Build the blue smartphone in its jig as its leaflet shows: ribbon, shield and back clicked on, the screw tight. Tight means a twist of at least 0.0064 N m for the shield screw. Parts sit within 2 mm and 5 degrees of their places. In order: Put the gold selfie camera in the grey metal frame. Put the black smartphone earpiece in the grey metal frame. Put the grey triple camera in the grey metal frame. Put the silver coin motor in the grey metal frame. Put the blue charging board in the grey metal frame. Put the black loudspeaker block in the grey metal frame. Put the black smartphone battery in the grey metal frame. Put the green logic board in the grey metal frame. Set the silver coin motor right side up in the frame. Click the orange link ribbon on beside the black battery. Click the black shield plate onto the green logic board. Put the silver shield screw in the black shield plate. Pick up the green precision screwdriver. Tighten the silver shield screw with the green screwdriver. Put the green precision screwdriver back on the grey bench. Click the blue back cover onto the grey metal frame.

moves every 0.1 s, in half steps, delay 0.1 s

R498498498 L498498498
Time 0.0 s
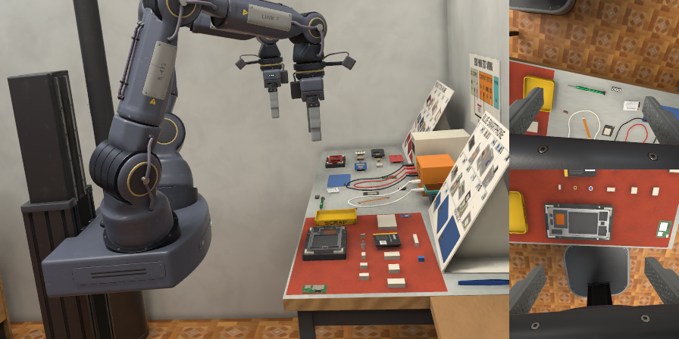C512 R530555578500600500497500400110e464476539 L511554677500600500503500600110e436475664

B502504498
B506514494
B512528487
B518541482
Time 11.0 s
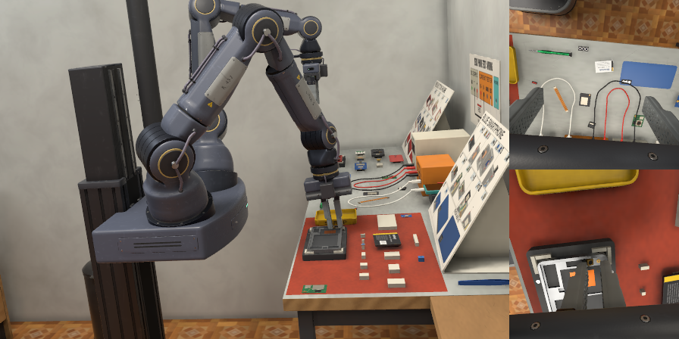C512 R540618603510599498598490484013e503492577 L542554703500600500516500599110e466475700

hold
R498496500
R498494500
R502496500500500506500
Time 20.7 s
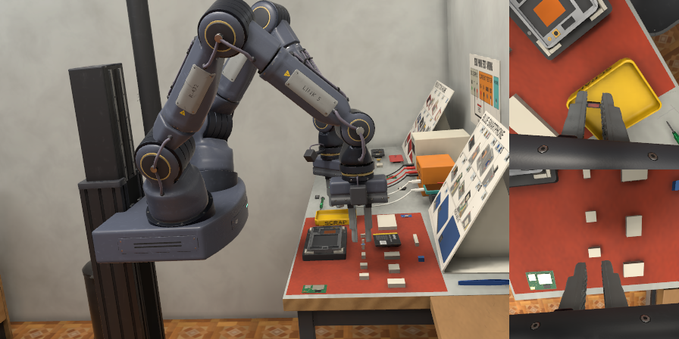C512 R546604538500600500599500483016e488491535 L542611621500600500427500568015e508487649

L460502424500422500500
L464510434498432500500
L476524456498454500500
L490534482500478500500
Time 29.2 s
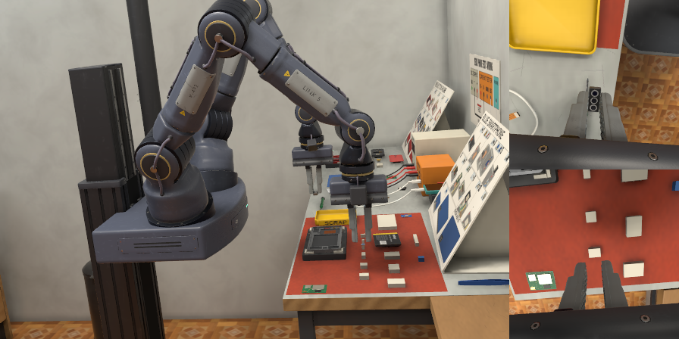C512 R546604538500600500599500483016e489491535 L533609652500600501401500516012e501480664

L486498374
L486498374
L486500374
L486500376
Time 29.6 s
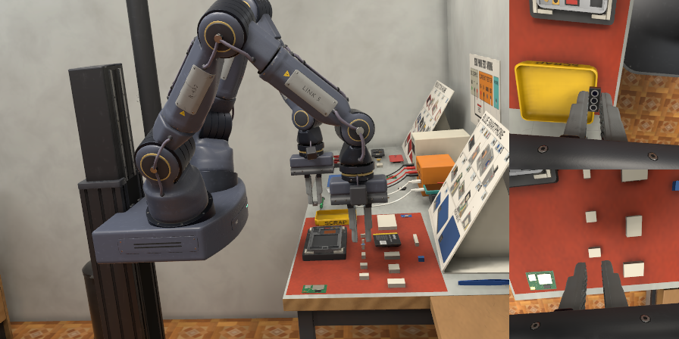C512 R546604538500600500599500483016e488491535 L530609628500600501401500516012e499481651

L486508382
L488518398
L492530438
L496536478
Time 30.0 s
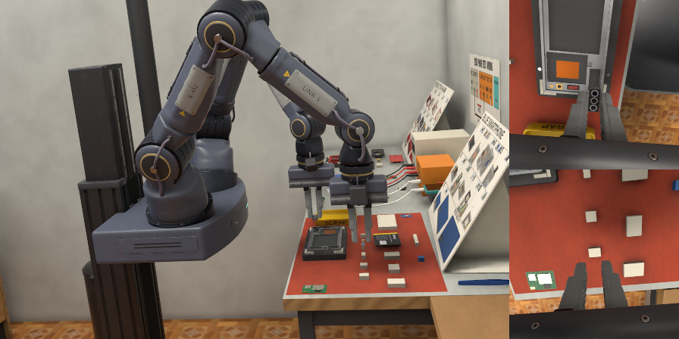C512 R546604537500600500599500483016e488491535 L528613604500600501401500516012e497488633

L498526498
L500510502
hold
hold
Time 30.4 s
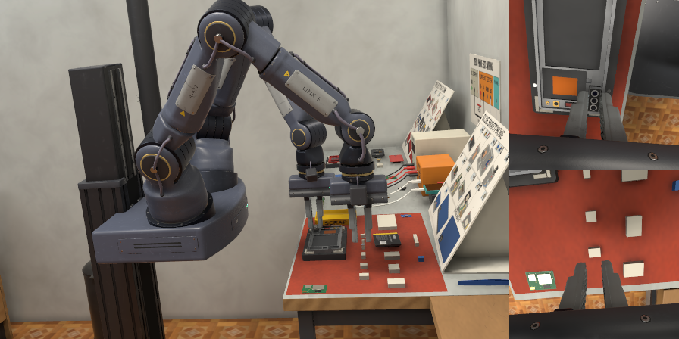C512 R546604538500600500599500483016e488491535 L528616604500600500401500516012e499490631

hold
hold
hold
L500498504
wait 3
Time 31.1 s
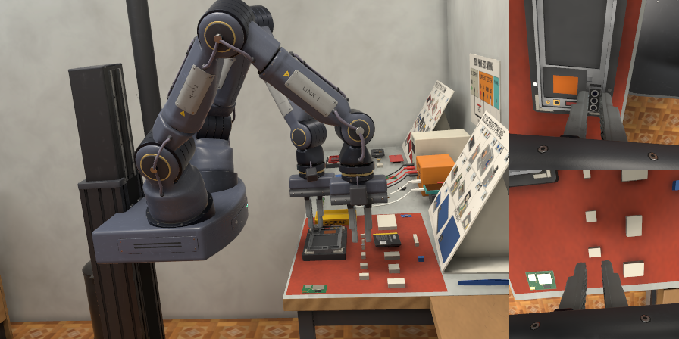C512 R546604538500600500599500483016e488491535 L528616604500600500401500516012e499490631

L498504502
L498510502500500500504
hold
L500502502
hold
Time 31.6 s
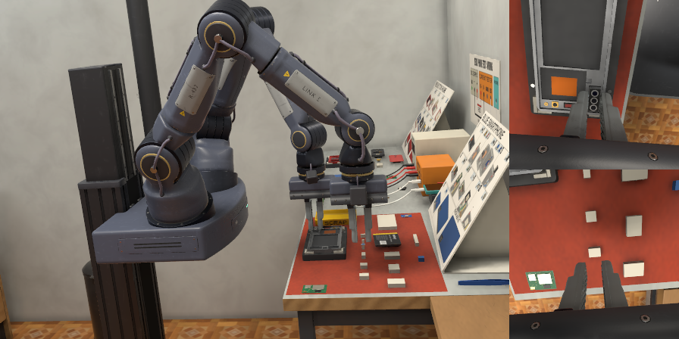C512 R546604538500600500599500483016e488491535 L528618604500600500401500516016e499491630

hold
hold
L498490502
L500480502500502498497
L504470506500512498500
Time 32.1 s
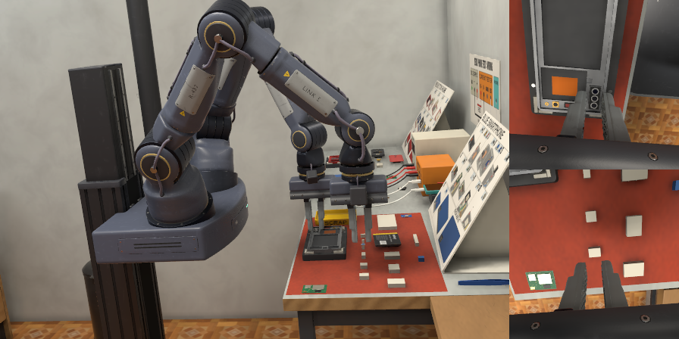C512 R546604538500600500599500483016e488491535 L528617604500600500401500516016e498490631

L508466512500524500500
L518472520500546502500
L526482528500566500500e538494554
L532488532500578500500e544500556
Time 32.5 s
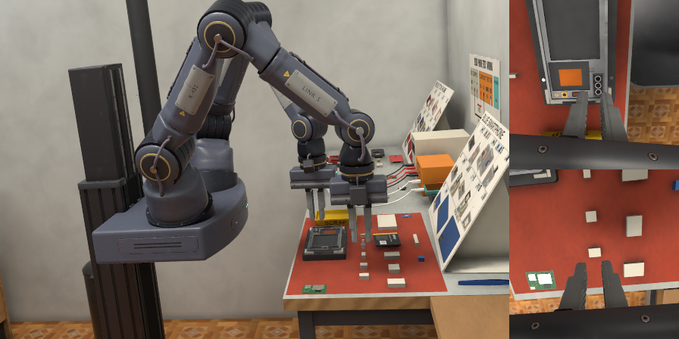C512 R546604538500600500599500483016e488491535 L530611606500600500406500533013e499487636

L532490532500580500500
L532492532500582500500
L532494532500580500500
L534492534500582500500
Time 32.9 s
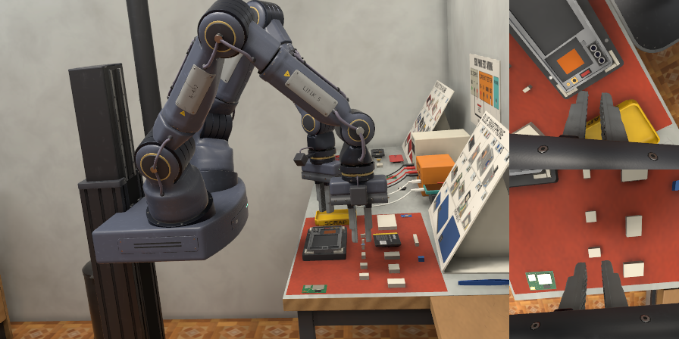C512 R546604538500600500599500483016e488491535 L538609613500600500444500583013e509487650

L532492532500580500500
L532492532500580500500
R500500504 L532492532500580500500
R502502522 L532492534500582500500
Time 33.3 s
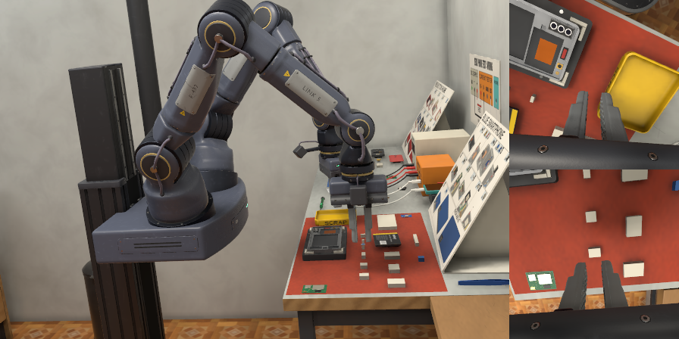C512 R546604538500600500599500483016e488491535 L544608619500600500491500600013e513489658

R506508546 L532494532500582500500
R508512572 L534494532500582500500
R512516590 L534492532500582500500
R516518602 L532492532500580498500
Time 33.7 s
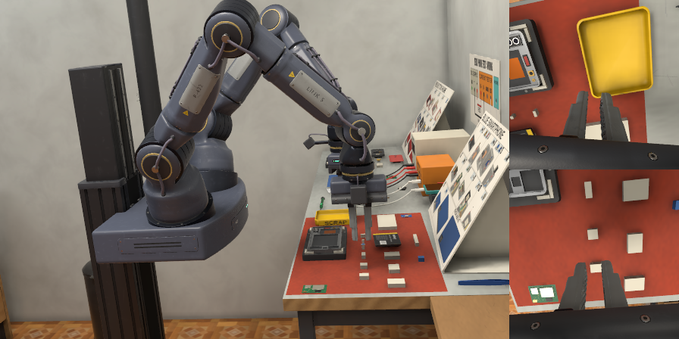C512 R547606546500600500599500483016e492492538 L551607625500600500548500587013e518491668

R516520608e546510560 L532492532500582498500
R514520604 L532492532500582500500
R512520594 L532492532502582500500
R510522568 L532494530500580500500
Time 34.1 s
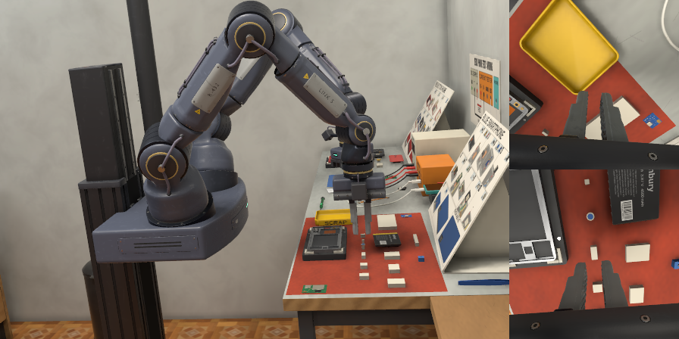C512 R551610567500600500599500483016e500493549 L558605632500600500588500547013e521494677

R506524542 L530494528500574498500
R500516518 L522494524500558498500
L514494516500542500500
L506496508500522500500
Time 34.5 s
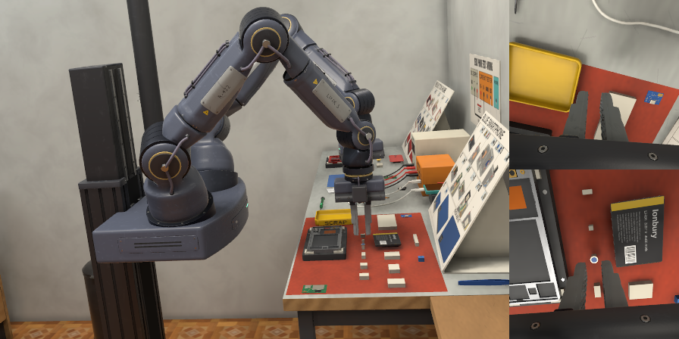C512 R552614577500600500599500483016e505496555 L565604637501600500600499498013e523498684

hold
R500500500500498500500
hold
R498498500
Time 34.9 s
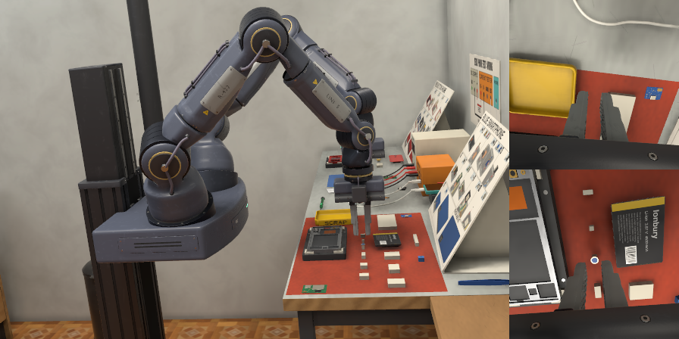C512 R552614577500600500599500484016e506497555 L566604638500600500599500488013e523498686

hold
hold
L498498498
L498500496
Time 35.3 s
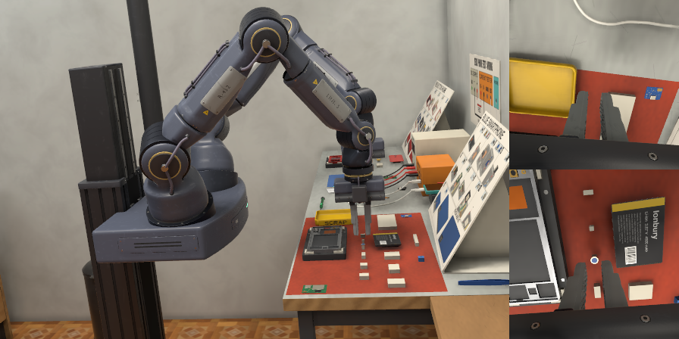C512 R552614577500600500599500484016e505496555 L566604638500600500599500488013e523498686

hold
hold
hold
R498510500
R498522500
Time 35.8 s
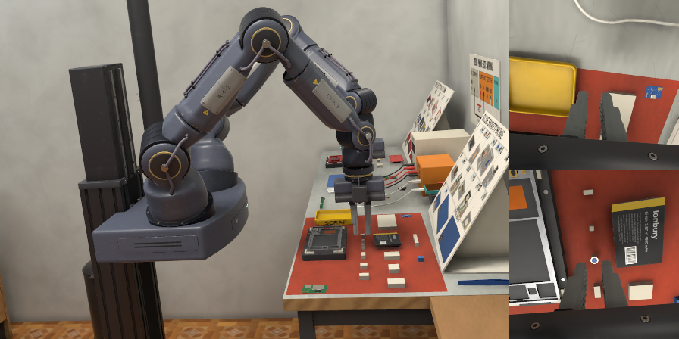C512 R552615577500600500599500484016e506497555 L566604638500600500599500488013e524498685

R500526500 L498498500
R500522500
R498518498
R498512498
